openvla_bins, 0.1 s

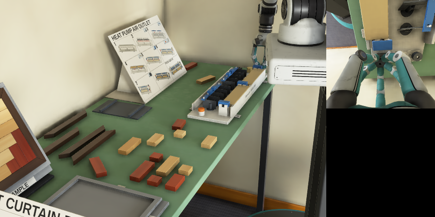R 448 -197 2028, -4 96 27, -10 -28 96, 18, tips 0 -18 145, 16 -6 144, 9 13 143, -10 14 145, -17 -6 144. Base. Camera 688, -3 -92 -40

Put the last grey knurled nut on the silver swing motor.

128 129 128 129 128 128 6 128 128 128 128 128 128 128 128 128 128 128 128 128 128 128 128 128 128
